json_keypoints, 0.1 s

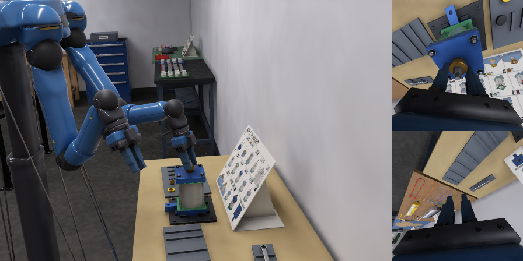R 383 -470 332, 39 -33 -86, 64 77 -1, 19. L 552 -172 201, 23 -12 -97, 47 88 0, 39. Base. Camera 504 -1656 843, 5 95 -32, 100 -6 -3
{"right": {"points": [335.6, -429.8, 434.6, 370.4, -484.7, 331.9, 395.2, -454.7, 331.7]}, "left": {"points": [524.3, -156.8, 317.2, 565.7, -145.9, 201.3, 538.0, -197.5, 201.4]}, "base": [0.0, 0.0, 0.000]}

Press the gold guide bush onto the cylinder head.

{"right": {"points": [335.3, -429.6, 434.7, 370.2, -484.6, 332.0, 395.0, -454.6, 331.8]}, "left": {"points": [523.8, -156.4, 313.9, 561.3, -152.6, 198.0, 541.2, -190.0, 198.1]}, "base": [0.0, -0.1, 0.000]}
